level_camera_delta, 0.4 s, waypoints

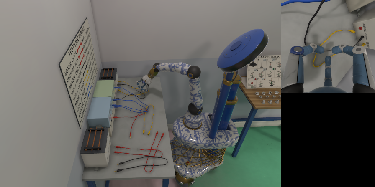R -33 1058 1390, -55 83 2, -40 -28 87, 23, tips 0 -20 133, 17 10 133, -17 10 133. Base. Camera 1134, -2 63 78, 100 3 0

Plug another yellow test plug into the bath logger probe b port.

R512531510500500496501t500500500i501500500m500500500 B500500500
